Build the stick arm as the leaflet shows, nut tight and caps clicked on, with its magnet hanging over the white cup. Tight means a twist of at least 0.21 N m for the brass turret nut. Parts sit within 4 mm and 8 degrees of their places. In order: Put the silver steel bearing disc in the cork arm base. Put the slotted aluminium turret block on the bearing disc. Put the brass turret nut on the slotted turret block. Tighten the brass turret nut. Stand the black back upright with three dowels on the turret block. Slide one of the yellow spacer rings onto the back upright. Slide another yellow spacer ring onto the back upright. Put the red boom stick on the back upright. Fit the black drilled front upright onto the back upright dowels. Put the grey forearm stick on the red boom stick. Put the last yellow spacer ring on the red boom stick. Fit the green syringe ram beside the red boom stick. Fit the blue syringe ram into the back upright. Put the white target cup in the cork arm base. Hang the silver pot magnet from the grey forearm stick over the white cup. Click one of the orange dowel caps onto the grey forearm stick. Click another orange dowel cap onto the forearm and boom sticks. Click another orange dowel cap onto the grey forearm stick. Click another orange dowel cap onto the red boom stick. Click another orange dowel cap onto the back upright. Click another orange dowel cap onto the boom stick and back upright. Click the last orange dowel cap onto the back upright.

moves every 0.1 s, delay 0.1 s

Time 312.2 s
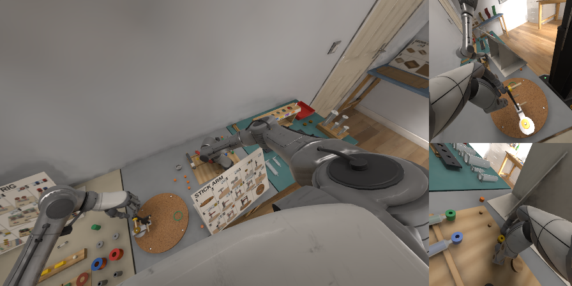C552 R516714366505600507584500446017t516528622i518574623m507548578r489543570e547605345 L410662285510598481412500453011t516463634i524436635m507436635r489435631e379627200 E476552

R501492499
R501488499500502501500r500500501
R501487500499505502500
R501486500498508502500
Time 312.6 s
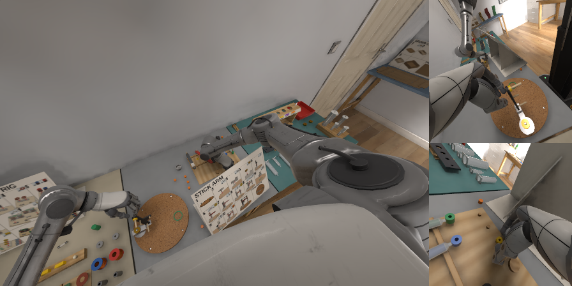C552 R516710365504600507582501443017t516528622i518574623m507547580r489543571e550603346 L410662285510598481412500453011t516463634i524436635m507436635r489435631e379627200 E476552

R501485500497512502500
R501485499496514503500
R501484500496515503500
R501487500497512503500
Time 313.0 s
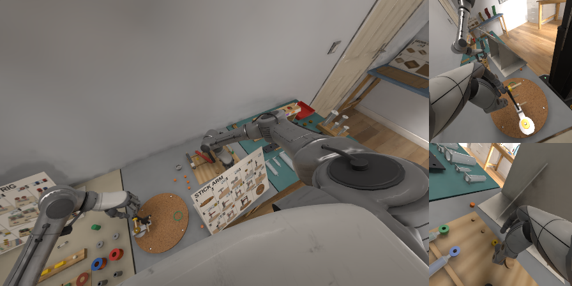C552 R516704365501600502572501430017t516528622i518574623m507547580r489543571e553600348 L410662285510598481412500453011t516463634i524436635m507436635r489435631e379627200 E476552

hold
hold
hold
hold
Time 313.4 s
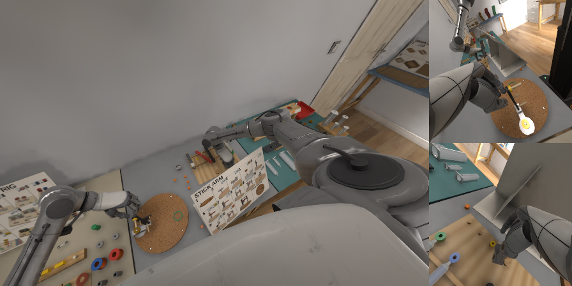C552 R516702365499600500566501425017t516528622i518574623m507547580r489543571e556599348 L410662285510598481412500453011t516463634i524436635m507436635r489435631e379627200 E476552

hold
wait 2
Rt500499501i500501502m499500501
Rt498493507i500510508m499501512
Rt496480512i502524512m498511534
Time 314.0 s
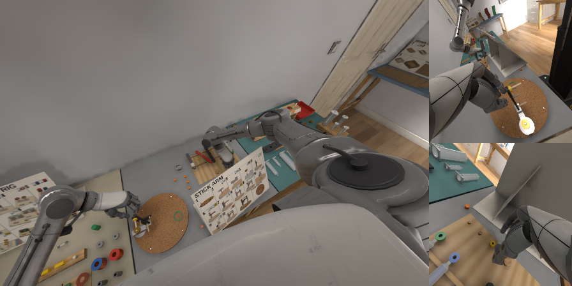C552 R516702365499600500566501425018t516527623i517575625m507547581r489543571e556599348 L410662285510598481412500453011t516463634i524436635m507436635r489435631e379627200 E476552

Rt494469510i505532509m499541550
Rt495471505i505527503m500556542
Ri506513500m502548520
Ri504504499m502531503
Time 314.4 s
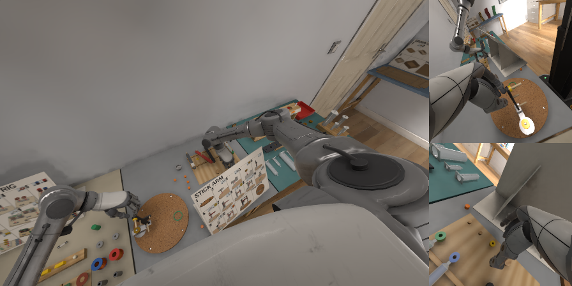C552 R516702365499600500566501425089t510496634i522611635m505592635r489543571e556599348 L410662285510598481412500453011t516463634i524436635m507436635r489435631e379627200 E476552

Rt499496499
hold
hold
R497493505500507499500t501506501i501502499m500495500
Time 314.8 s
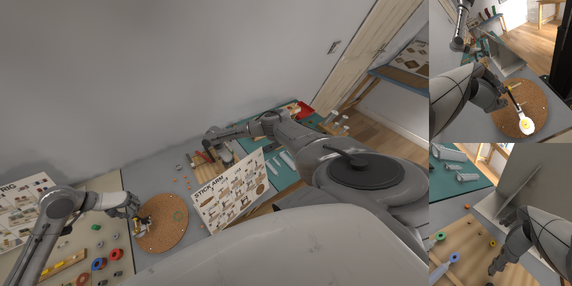C552 R516702365499600500566501425104t509490633i525607636m507612635r489543571e556599348 L410662285510598481412500453011t516463634i524436635m507436635r489435631e379627200 E476552

R494488510500514499500t502510501i501498499m500491500
R494488510500517499500t502512500i500495499m500489500
R496492506499517499500t502510500i500494499m500489500
R499495501499517500500t502510500i500493499m500489500
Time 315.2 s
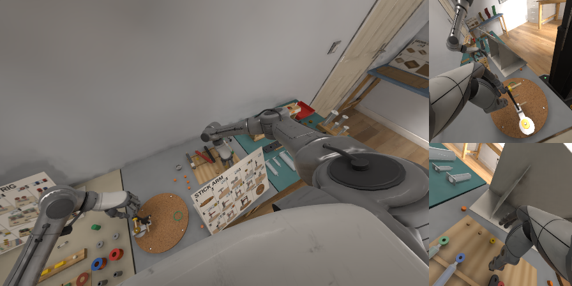C552 R514698369501600501553500415088t510499634i526604636m507604635r489543571e554598349 L410662285510598481412500453011t516463634i524436635m507436635r489435631e379627200 E476552

R503498496500517501500t502510500i500492499m500489500e508499500
R507499490500517501500t502511500i500490500m500489500e516498500
R508501487500515501500t502511500i500490500m500489500
R506509490500510501500t502510500i500489500m500489500
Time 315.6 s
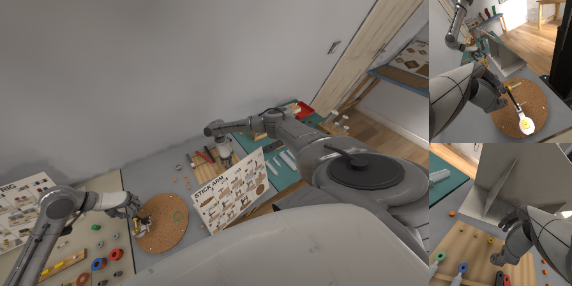C552 R514697368501600500530499405064t512512634i525594635m507590635r489543571e559597349 L410662285510598481412500453011t516463634i524436635m507436635r489435631e379627200 E476552

R503517495500505500500t501509500i500489500m500489500
R500513498500502500500t501509500i500489500m500489500
R500505499t501508500i500489500m500495500
Rt501507500i500495500m500495500
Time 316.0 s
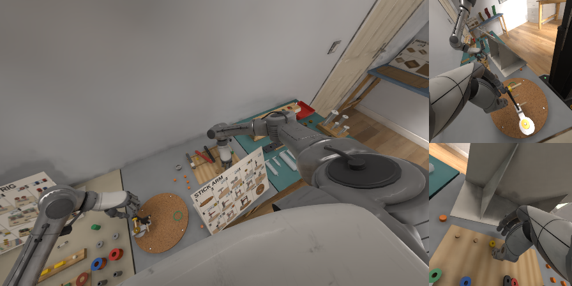C552 R515702365501600499520499402039t514523634i525580635m507576635r489543571e560600347 L410662285510598481412500453011t516463634i524436635m507436635r489435631e379627200 E476552

Rt500502500i500495500
Rt500499500i500499500m500501500
Rt500503499i500497499m500498499r500500499
Rt500500501i500499500m500499500r500500501
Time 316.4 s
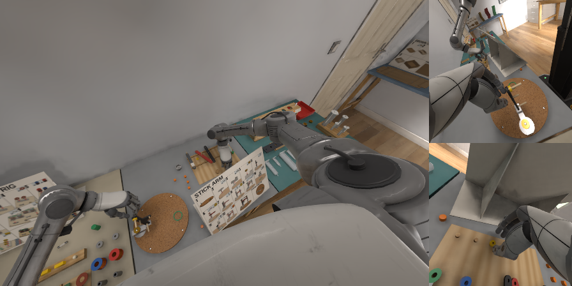C552 R515703365500600500520500402029t515528634i525573635m507573635r489543571e560600347 L410662285510598481412500453011t516463634i524436635m507436635r489435631e379627200 E476552

Rt499500500m500499500r500500501
R501500499t500504499i500498500m500499500r500500499
R501505499t500501500i500499500m500500501r500500499
R501511499t500504500m500499500
